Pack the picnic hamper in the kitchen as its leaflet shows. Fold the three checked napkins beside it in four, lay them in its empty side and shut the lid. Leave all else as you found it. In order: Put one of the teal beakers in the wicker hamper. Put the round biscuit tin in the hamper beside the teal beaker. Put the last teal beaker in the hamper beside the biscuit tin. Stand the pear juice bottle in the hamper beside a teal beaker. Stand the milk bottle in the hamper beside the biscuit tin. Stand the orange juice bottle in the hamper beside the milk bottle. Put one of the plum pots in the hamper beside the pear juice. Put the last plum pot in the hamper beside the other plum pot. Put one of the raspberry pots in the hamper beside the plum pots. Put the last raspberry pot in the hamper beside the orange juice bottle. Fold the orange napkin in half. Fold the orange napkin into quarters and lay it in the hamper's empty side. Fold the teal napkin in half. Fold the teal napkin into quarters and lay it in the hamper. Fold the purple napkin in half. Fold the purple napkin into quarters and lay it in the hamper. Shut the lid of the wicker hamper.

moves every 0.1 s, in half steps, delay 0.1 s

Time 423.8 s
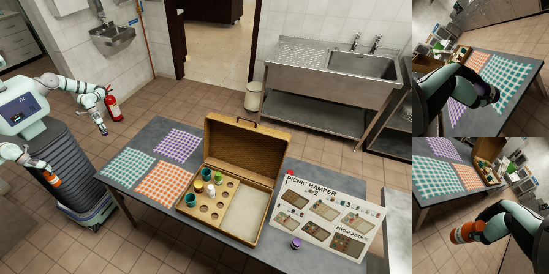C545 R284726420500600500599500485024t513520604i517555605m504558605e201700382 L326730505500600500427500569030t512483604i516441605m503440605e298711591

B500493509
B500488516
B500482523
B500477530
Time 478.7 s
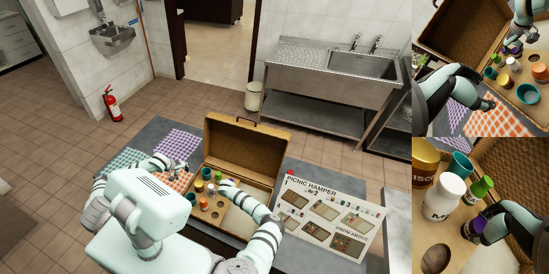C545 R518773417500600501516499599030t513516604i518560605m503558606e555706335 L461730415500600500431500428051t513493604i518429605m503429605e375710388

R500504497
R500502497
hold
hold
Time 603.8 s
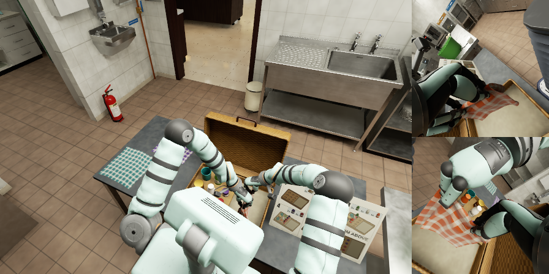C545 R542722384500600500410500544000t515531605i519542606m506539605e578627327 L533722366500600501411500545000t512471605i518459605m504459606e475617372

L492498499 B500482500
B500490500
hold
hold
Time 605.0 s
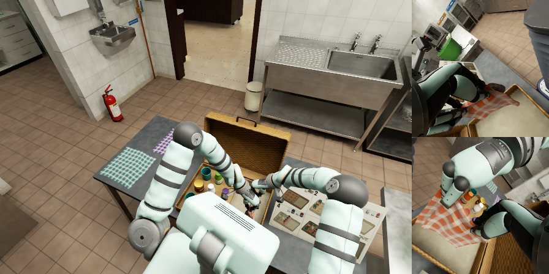C545 R549722380500600500410500544000t515531605i519542606m506539605e585627323 L540722363500600500410500545000t512471605i518459605m504459606e482616368

hold
R500498497 L501500494
R505500493 L505502493
R509506493 L510506490e503514510
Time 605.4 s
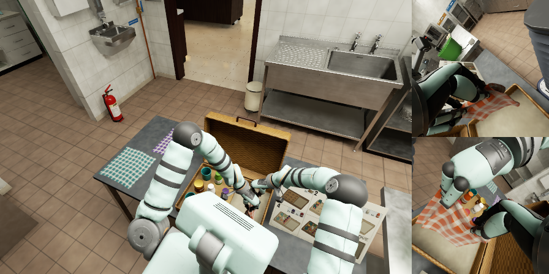C545 R549722380500600500410500544000t515531605i519542606m506539605e585627323 L540722362500600500410500545000t512471605i518459605m504459606e482616368

R517512489 L516512488e504522517
R521514488 L520516487
R522514485 L523516484
R523516484 L522516483
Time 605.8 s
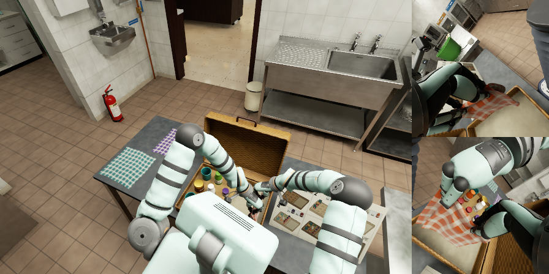C545 R553726378500600500410500544000t515531605i519542606m506539605e588628322 L544725360500600500411500545000t512471605i518459605m504459606e484620370

R523516484 L522516483
R523516484 L522518483
R522514485 L522516483
R522516485 L523516484
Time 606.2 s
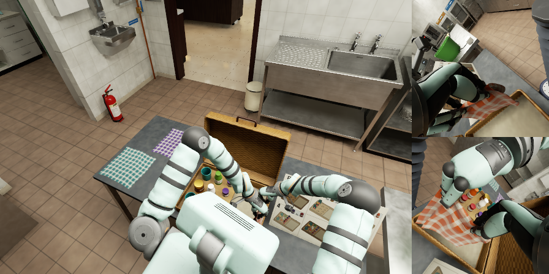C545 R558729375500600500410500544000t515531605i519542606m506539605e593631321 L549729357500600500411500545000t512471605i518459605m504459606e488625371

R523516487 L522516485
R523516487 L520516484
R523516484 L522516483
R522516485 L520516484
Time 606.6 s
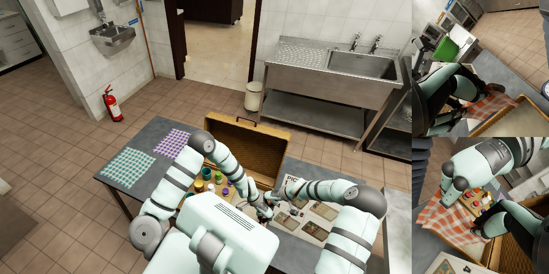C545 R563734372500600500410500544000t515531605i519542606m506539605e598633319 L554733354500600500411500545000t512471605i518459605m504459606e492629371

R520516487 L520518484
R518518488 L517520486
R514522492 L512522490
R509524493 L511524491
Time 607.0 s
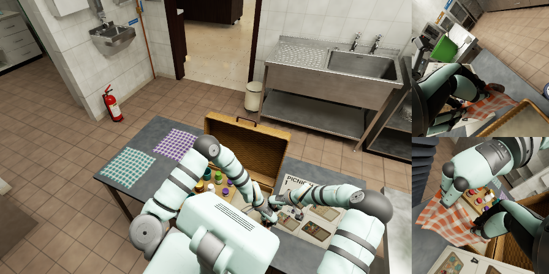C545 R568738369500600500410500544000t515531605i519542606m506539605e602636318 L559738352500600500411500545000t512471605i518459605m504459606e496634371

R506526495 L507528492
R505528496 L503528495
R499524498 L498526497
R493520501 L494524499
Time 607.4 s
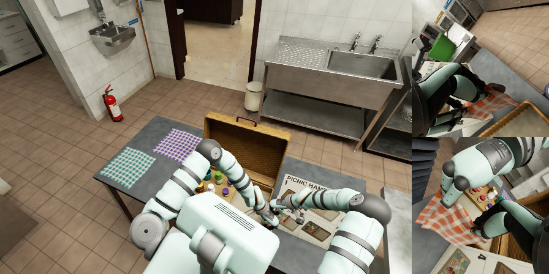C545 R570745368500600500410500544000t515531605i519542606m506539605e604642318 L561744351500600500411500545000t512471605i518459605m504459606e497642374

R487516506 L485518504
R479510509 L478512507
R473506511 L472508510
R470504514 L470506511
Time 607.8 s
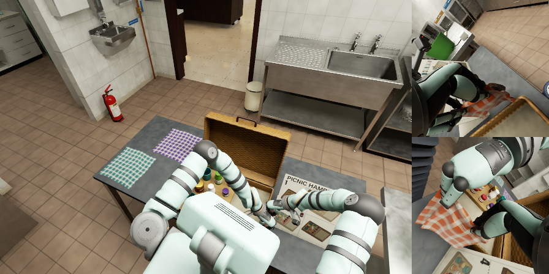C545 R566748370500600500410500544000t515531605i519542606m506539605e603646321 L558748352500600500411500545000t512471605i518459605m504459606e494647378

R470504514 L469506512
R470504514 L470506511
R470504511 L469504509
R472504512 L470504511
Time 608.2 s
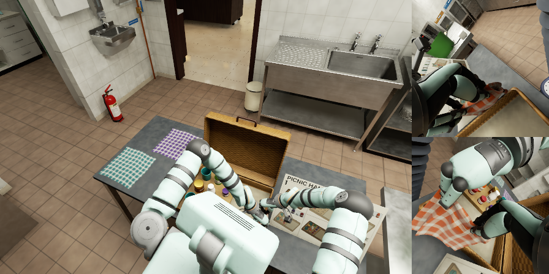C545 R560750373500600500410500544000t515531605i519542606m506539605e599648324 L551750355500600500410500545000t512471605i518459605m504459606e488650383

R472506512 L470506511
R473506511 L470510511
R473508511 L472512510
R473512511 L473512508
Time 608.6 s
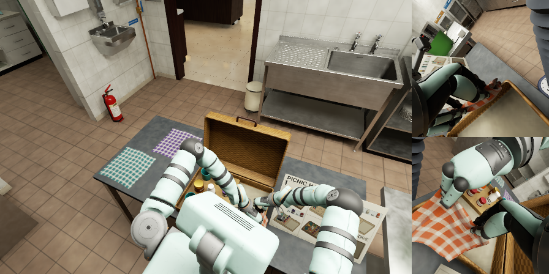C545 R555752376500600500410500544000t515531605i519542606m506539605e595650327 L546751358501600500410500545000t512471605i518459605m504459606e482652386

R475514510 L473514508
R478514510 L473514508
R478514510 L475514510
R476514512 L476516509
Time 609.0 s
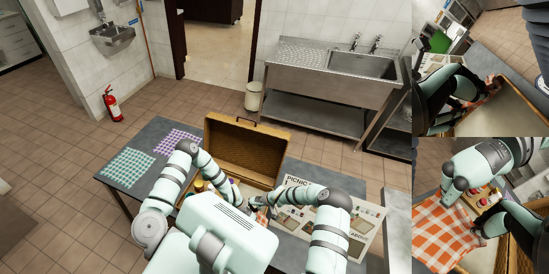C545 R549755378500600500410500544000t515531605i519542606m506539605e591654331 L540755361500600500410500545000t512471605i518459605m504459606e476655388

R476514509 L476516509
R476512509 L476514509
R479510509 L478512507
R482510507 L481508505
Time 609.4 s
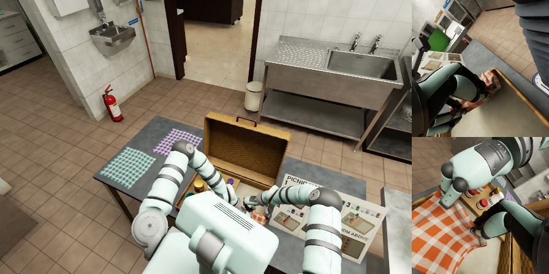C545 R543759381500600500410500544000t515531605i519542606m506539605e587658333 L535759364500600500411500545000t512471605i518459605m504459606e472658390

R488506504 L487506503
R494502502 L493504501
R497500500 L496500498
hold
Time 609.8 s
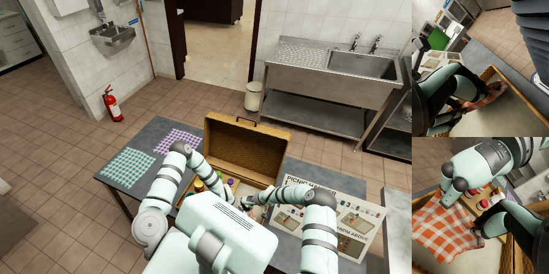C545 R541761383500600500410500544000t515531605i519542606m506539605e584660334 L532761365500600500411500545000t512471605i518459605m504459606e470660391

hold
hold
R497500500 L496502498
R493506503499500498500 L491508502
R489512506 L488512504500500497500
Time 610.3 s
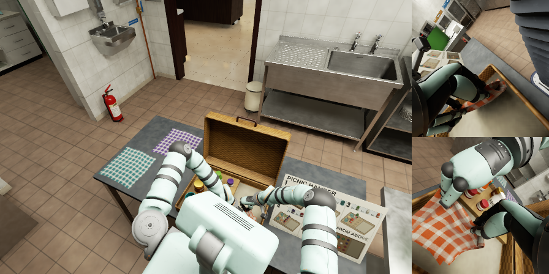C545 R540762383500600500410500544000t515531605i519542606m506539605e584661335 L531762365500600500411500545000t512471605i518459605m504459606e469660391

R485514507500500497500 L484514505499500496500
R485516507499500496500 L481516505
R485518507 L481518505499500498500
R483518508500500497500 L484518505498500497500
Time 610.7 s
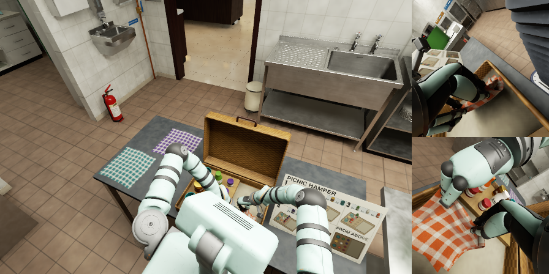C545 R537766385502600498410503544000t515531605i519542606m506539605e579664337 L528766367503600500411502545000t512471605i518459605m504459606e465664392

R485516507500500497500 L484518505
R485516507500500497500e483526504 L484518505499500498500
R485518507500500497500e483530504 L485518504500500497500
R487518506499500496500e477526503 L485518504499500496500
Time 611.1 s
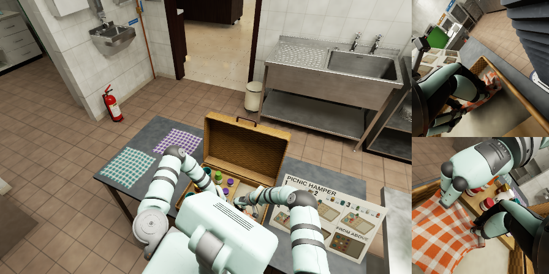C545 R533771387504600498410505544000t515531605i519542606m506539605e574669338 L524771369504600498411505545000t512471605i518459605m504459606e462668392

R487518506e474524503 L485520504
R485518507499500496500e476528502 L485520504498498497500
R487520506 L487520503498498497500
R488518507499500496500 L487520503499500496500
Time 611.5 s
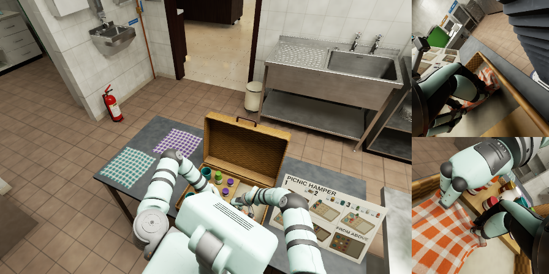C545 R530776388507600496411508544000t515531605i519542606m506539605e568674338 L521775371507600497411508544000t512471605i518459605m504459606e459673393

R489518506 L488520504499500496500
R488516504500500497500 L491516502
R491512502500500497500 L493514501499500498500
R494508502e492520496 L494510499
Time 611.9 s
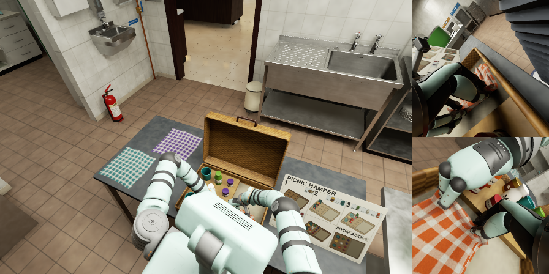C545 R527780390509599495411511544000t515531605i519542606m506539605e563680338 L519780372510599496411511544000t512471605i518459605m504459606e456677392

R497504500e498518497 L496504498499500498500
R499500498e500510497 L499500498
Re499506498 L500500497
hold
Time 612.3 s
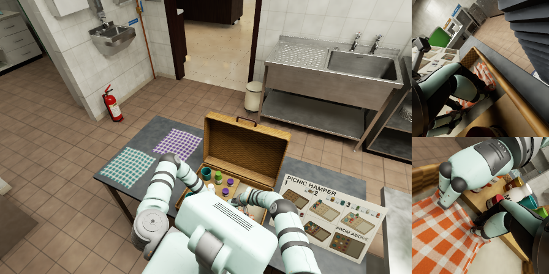C545 R526782390510599495411511544000t515531605i519542606m506539605e562682338 L518781372511599495411512544000t512471605i518459605m504459606e456679392

R502496499499500498500
hold
hold
Ri497485493
